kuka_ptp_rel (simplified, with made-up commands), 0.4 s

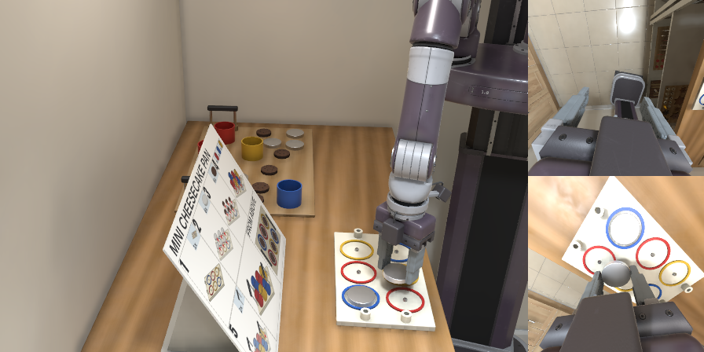R joints 2 62 11 82 -1 24 26, 504 -203 920, -1 -1 -100, -45 -89 1, 50. L joints 4 23 22 101 0 34 -3, 442 213 1093, 0 0 -100, 0 -100 0, 94. Torso joints 869. Base. Camera 1437 -150 1594, -84 -28 -47, -32 95 0

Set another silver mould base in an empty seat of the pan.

R: PTP_REL {A1 -2.15, A2 5.81, A3 -2.00, A4 -7.32, A5 0.02, A6 3.50, A7 2.13}
R: GRIP(43.7)
L: PTP_REL {A1 0.01, A2 -0.07, A3 0.03, A4 0.08, A5 0.01, A6 -0.05, A7 -0.01}
